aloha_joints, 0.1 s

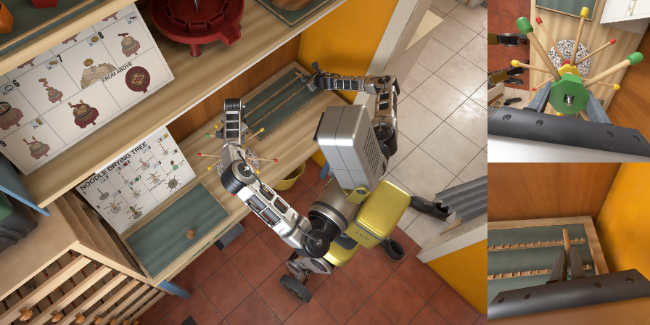R joints 62 70 -97 70 26 -15 -118, 547 -564 68, 74 -23 -63, -14 -97 20, 8. L joints 112 4 -117 62 -58 79 129, 525 12 273, 0 -1 -100, 98 -21 0, 60. Torso joints 489. Base. Camera 41 527 1471, 29 -33 -90, -78 -62 -2
[1.948, 0.062, -2.040, 1.088, -1.021, 1.381, 2.247, 0.54, 1.075, 1.220, -1.685, 1.219, 0.462, -0.253, -2.066, 0.08, 0.489, 0.000, 0.000, 0.000]

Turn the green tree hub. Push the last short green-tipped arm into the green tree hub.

[1.948, 0.062, -2.041, 1.089, -1.022, 1.380, 2.246, 0.45, 1.120, 1.300, -1.687, 1.433, 0.507, -0.288, -2.070, 0.00, 0.489, 0.000, 0.000, 0.000]
